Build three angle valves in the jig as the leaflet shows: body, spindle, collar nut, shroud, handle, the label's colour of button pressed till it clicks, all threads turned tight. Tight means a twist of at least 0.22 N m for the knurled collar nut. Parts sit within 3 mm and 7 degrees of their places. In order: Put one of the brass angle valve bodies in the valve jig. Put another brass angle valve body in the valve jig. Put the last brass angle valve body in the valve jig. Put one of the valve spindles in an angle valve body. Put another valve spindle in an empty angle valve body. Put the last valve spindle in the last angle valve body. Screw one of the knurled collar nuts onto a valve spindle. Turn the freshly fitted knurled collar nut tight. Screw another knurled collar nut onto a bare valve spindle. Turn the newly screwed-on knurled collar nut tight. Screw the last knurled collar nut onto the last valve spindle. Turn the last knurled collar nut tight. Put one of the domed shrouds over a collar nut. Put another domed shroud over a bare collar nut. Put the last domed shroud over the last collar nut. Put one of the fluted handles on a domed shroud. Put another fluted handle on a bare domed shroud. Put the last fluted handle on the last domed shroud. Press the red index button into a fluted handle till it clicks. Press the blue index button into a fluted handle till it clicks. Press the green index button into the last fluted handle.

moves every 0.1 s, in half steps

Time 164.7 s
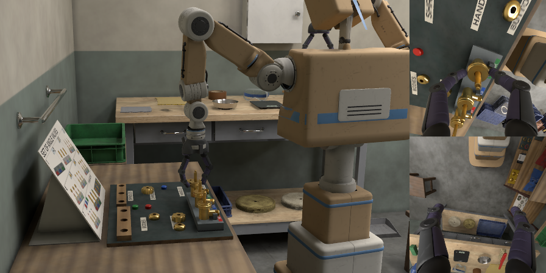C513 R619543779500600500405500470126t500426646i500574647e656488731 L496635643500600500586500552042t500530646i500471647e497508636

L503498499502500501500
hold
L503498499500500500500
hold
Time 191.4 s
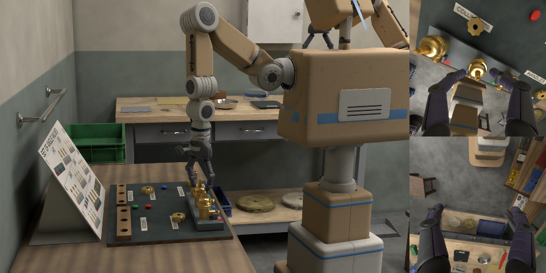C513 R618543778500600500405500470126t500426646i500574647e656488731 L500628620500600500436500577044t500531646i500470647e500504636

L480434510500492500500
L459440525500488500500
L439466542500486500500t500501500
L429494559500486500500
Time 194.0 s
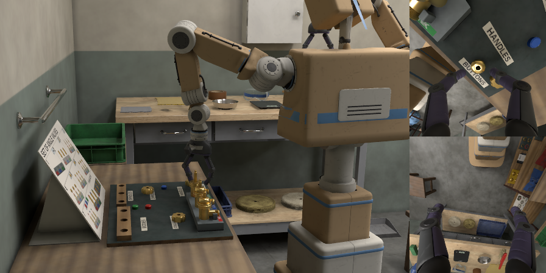C513 R619543779500600500405500470126t500426646i500574647e657487731 L498644675500600500411500545045t500531646i500470647e486519665

L503524499e489530503
L501524498t500494500i500506500e490530505
L503516499t500497499i500504499
L503510499t500488497i500518495
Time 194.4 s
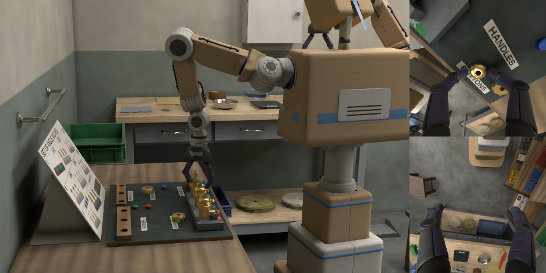C513 R619543779500600500405500470126t500426646i500574647e656488731 L498649675500600500411500545037t500527646i500474646e484524666

Lt500495500i500505500
L503500499i500502501
L503498499t500495499i500508498
Lt500484494i500524490
Lt500475488i500536480
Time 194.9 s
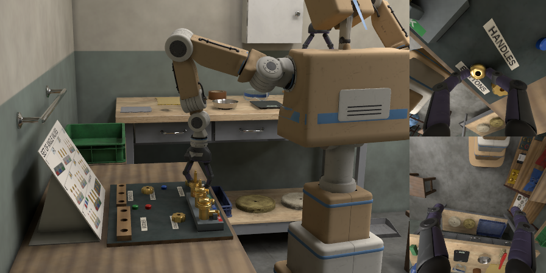C513 R619543779500600500405500470126t500426646i500574647e656488731 L498649675499600500411499545026t500522645i500479645e484525665

Li500535482
Lt500474488i500536481
Lt500475489
hold
hold
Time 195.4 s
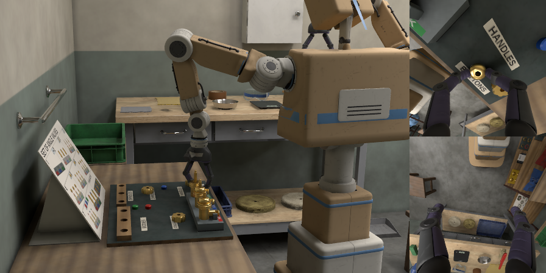C513 R619543779500600500405500470126t500426646i500574647e657488731 L498650675500600500411500545025t500521645i500480645e484525665

L498472493
L492446487
L479426473
L472420456
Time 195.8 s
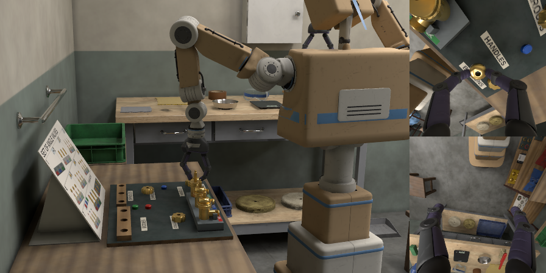C513 R619543779500600500405500470126t500426646i500574647e657488731 L495638671499600500411499545025t500521645i500480645e488515664

L470418442501500498500e552416474
L473422433
L485430426
L502438421
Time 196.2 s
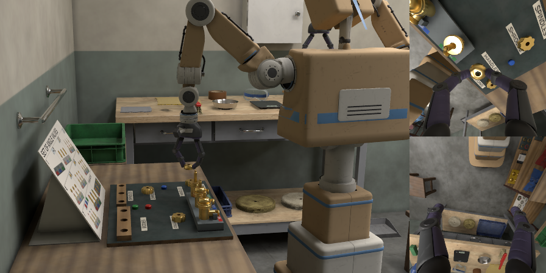C513 R619543779500600500405500470126t500426646i500574647e657487731 L490623657500600501411500545025t500521645i500480645e499499657

L518452422
L530470430
L527486448
L521500467
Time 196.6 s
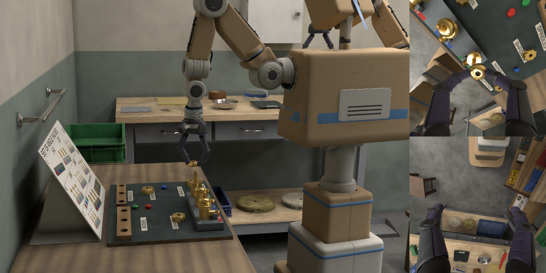C513 R619543778500600500405500470126t500426646i500574647e656488731 L495618645500600501411500545025t500521645i500480645e507493649

L514504483
L507502492
hold
hold
L504498499
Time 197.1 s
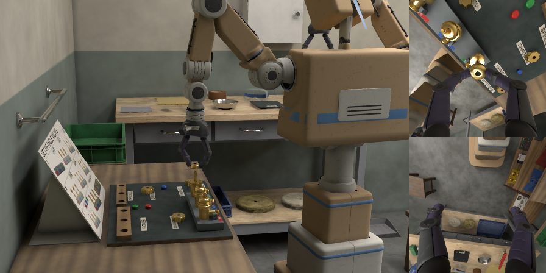C513 R619543779500600500405500470126t500426646i500574647e656488731 L495619643500600500411500545025t500521645i500480645e507493647

hold
hold
hold
L503498499
L503504499
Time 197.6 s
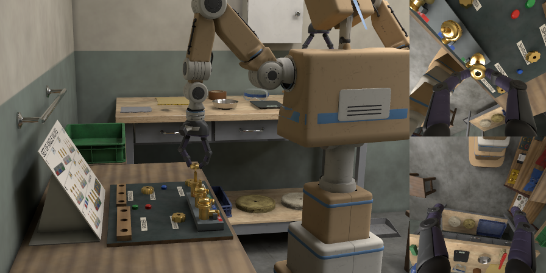C513 R619543779500600500405500470126t500426646i500574647e656488731 L496620643500600500411500545025t500521645i500480645e506494647

L503508499499500502500
L503508499
L503506499
L504508499
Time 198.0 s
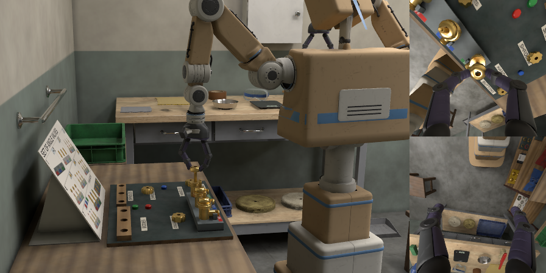C513 R619543778500600500405500470126t500426646i500574647e656488731 L496622643500600500411500545025t500521645i500480645e504495647

L503508499
L503508499
L503508499
L503508499
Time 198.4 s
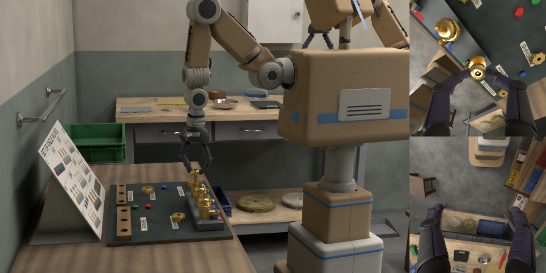C513 R619543778500600500405500470126t500426646i500574647e656488731 L496625643500600500411500545025t500521645i500480645e502498646

L503506499
L503506499
L503508499
L503508499
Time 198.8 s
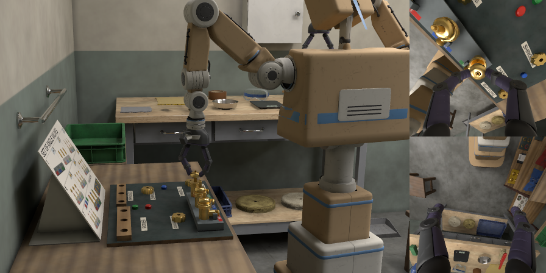C513 R619543779500600500405500470126t500426646i500574647e656488731 L496627643500600500411500545025t500521645i500480645e500500645

L503508499
L503508499
L503508499
L503508499
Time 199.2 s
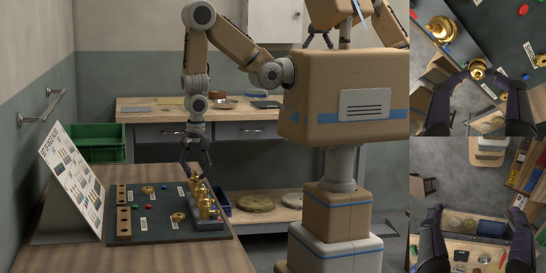C513 R619543779500600500405500470126t500426646i500574647e656488731 L496629643500600500411500545025t500521645i500480645e498502645

L503508497
L503506497
L503504499
hold
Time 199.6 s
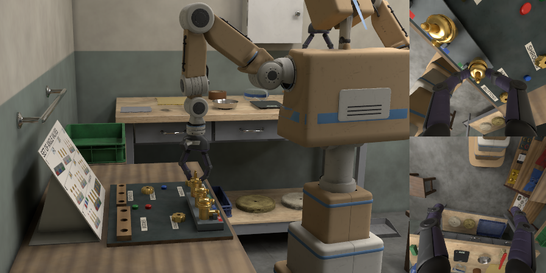C513 R619543778500600500405500470126t500426646i500574647e657488731 L496631643500600500411500545025t500521645i500480645e497504644

L503498499
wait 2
Lt500487496i500520493
L503496499t500501500i500501500
Lt500502500i500498500
Lt500504500i500496500
Lt500506500i500493500
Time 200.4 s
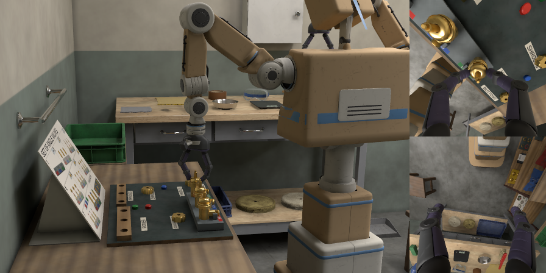C513 R619543778500600500405500470126t500426646i500574647e656488731 L496631643500600500411500545031t500525645i500477645e497504644

Lt500507501i500492501
Lt500504501i500494501
L503492499t500506501i500493501
L502470494500502500500e519474514
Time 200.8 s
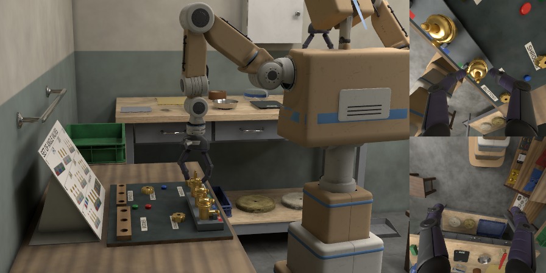C513 R619543778500600500405500470126t500426646i500574647e656488731 L496631643500600500411500545045t500531646i500469646e497504644

L496446486500506500500
L484438457500514500500i500498500
L473448426501522498500
L465476405501524498500
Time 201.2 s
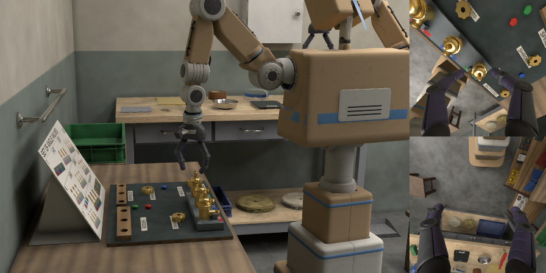C513 R619543779500600500405500470126t500426646i500574647e656488731 L492620635500600500415500553052t500535646i500466647e506495644

L465504397500526500500
L474536404500526500500
L481558412500524500500
L489572429499522502500
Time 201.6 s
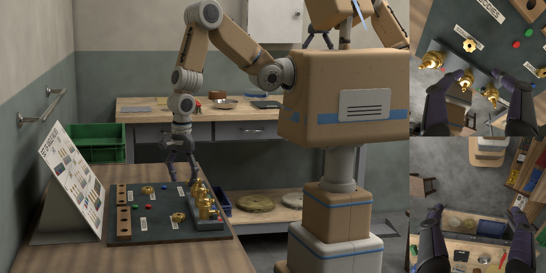C513 R618543778500600500405500470126t500426646i500574647e656488731 L486626615501600501427500568053t500535646i500466647e501504634

L492578445499522502500
L496564467497516501500
L499544483497510501500
L501524490497506503500
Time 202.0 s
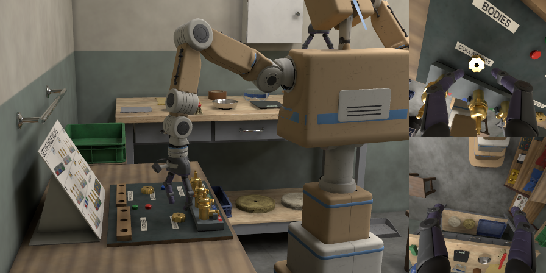C513 R619543778500600500405500470126t500426646i500574647e656488731 L484640607501600501436500576053t500535646i500466647e495518628

L504510495499504502500
hold
hold
hold
hold
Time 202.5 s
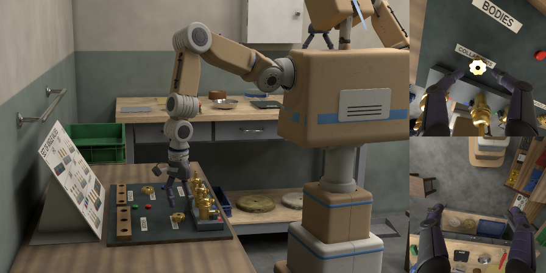C513 R619543778500600500405500470126t500426646i500574647e656488731 L484642606500600500437500578053t500535646i500466647e494520628

hold
L503510499
L503520499
L502526501
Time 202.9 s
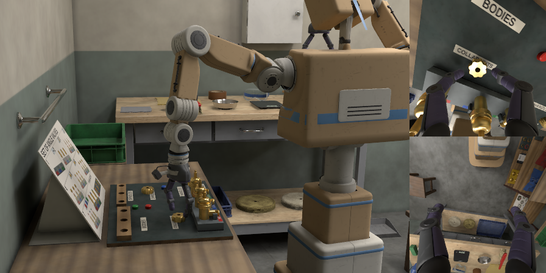C513 R619543778500600500405500470126t500426646i500574647e656488731 L484645606500600500437500578053t500535646i500466647e493522628

L503524499t500494500i500506500
L503520499t500488500i500512500
L503512499t500495500i500505500
Lt500492498i500512497
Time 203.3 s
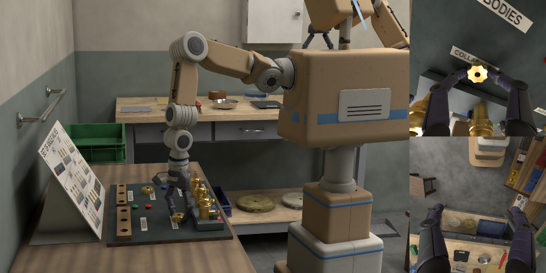C513 R619543778500600500405500470126t500426646i500574647e656488731 L484649606500600500437500578039t500528646i500472647e492527628

Lt500483494i500525491
Lt500473489i500538483
Lt500473488i500538482
Lt500472488i500539481
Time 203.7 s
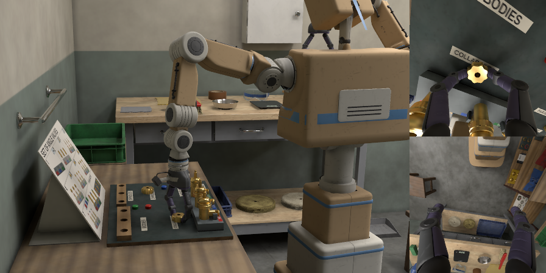C513 R619543778500600500405500470126t500426646i500574647e656488731 L484649606500600500437500578034t500525645i500474646e491527628

hold
Lt500473489
hold
L503494499
L505472497
L510444495499504502500
L521418488499506502500
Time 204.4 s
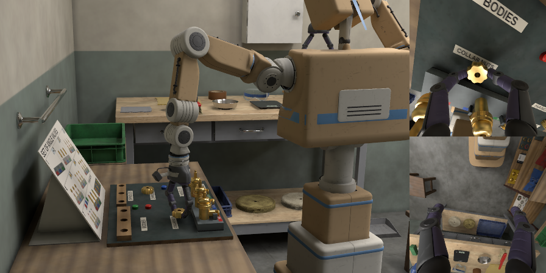C513 R618543778500600500405500470126t500426646i500574647e656488731 L485644606500600500438500578034t500525645i500474646e493522628

L530404484500508500500
L540402481501510498500
L547410477501510498500
L557426472500508500500
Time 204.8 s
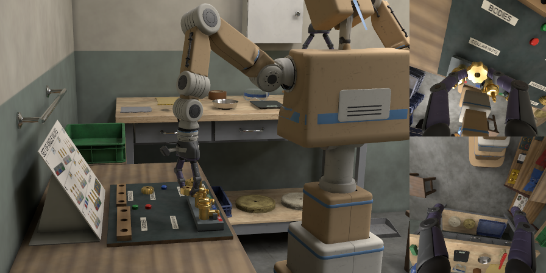C513 R619543779500600500405500470126t500426646i500574647e656488731 L492624602500600499443500582034t500525645i500474646e501506632

L560450469500508500500
L550478474503506499500
L536496480503504499500
L521502488
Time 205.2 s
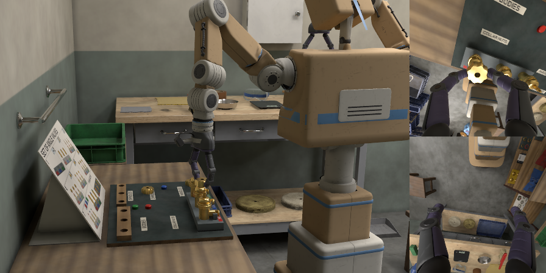C513 R619543778500600500405500470126t500426646i500574647e656488731 L502618597499600500447500585034t500525645i500474646e506502630

L510502495
L505500497
hold
hold
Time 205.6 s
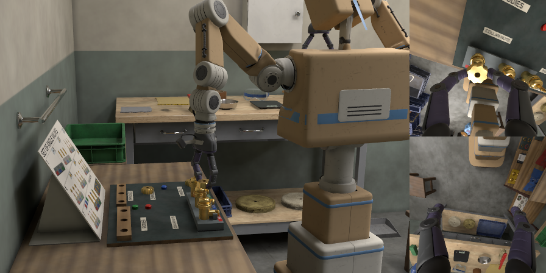C513 R619543779500600500405500470126t500426646i500574647e656488731 L503619596500600500447500585034t500525645i500474646e506502629

hold
hold
L503500499
L503504499500496500500
L503506499
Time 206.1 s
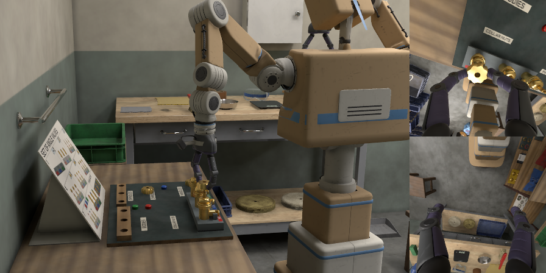C513 R619543778500600500405500470126t500426646i500574647e656488731 L503620596500600500446500584034t500525645i500474646e506503628

L503508499
L503508499
L503508499
L504508499
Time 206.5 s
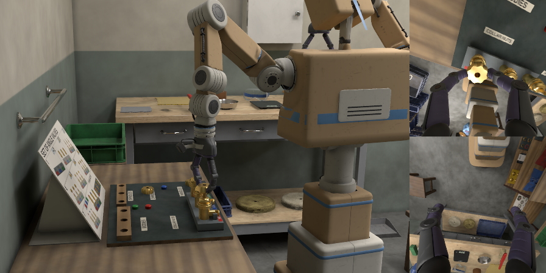C513 R619543778500600500405500470126t500426646i500574647e656488731 L503622596500600500445500584034t500525645i500474646e505504627

L504508499
L503508499
L503508499
L503508499
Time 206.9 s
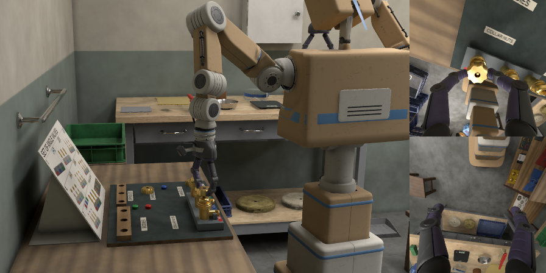C513 R619543778500600500405500470126t500426646i500574647e656488731 L503625596500600500445500584034t500525645i500474646e504506626

L503508499
L503508499
L503510499
L503506499
